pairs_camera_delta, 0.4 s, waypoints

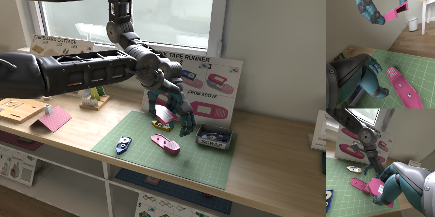R -3 8 788, -8 83 56, 76 -31 57, 45, tips 15 14 124, 21 74 125, 4 74 125, -12 73 121. L 52 78 942, -11 90 43, -57 -41 71, 56, tips 15 -11 124, 21 -82 126, 4 -82 125, -13 -82 121. Base. Camera 593, 2 -87 -48

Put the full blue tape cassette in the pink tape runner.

R: position x=+0 y=+0 z=+0 rotation rx=-0.1 ry=+0.0 rz=+0.0 grip=-15 thumb thumb_x=+2 thumb_y=+24 thumb_z=-4 index index_x=+0 index_y=-13 index_z=-3 middle middle_x=+0 middle_y=-7 middle_z=-2 ring ring_x=+0 ring_y=-4 ring_z=-1 | L: position x=-111 y=+5 z=-15 rotation rx=+0.7 ry=-19.5 rz=-10.9 grip=+1 thumb thumb_x=+0 thumb_y=+1 thumb_z=+0 index index_x=+0 index_y=-1 index_z=+0 middle middle_x=+0 middle_y=+0 middle_z=+0 ring ring_x=+0 ring_y=+1 ring_z=+0 | base forward=+0 left=+0 turn_left=+0.0
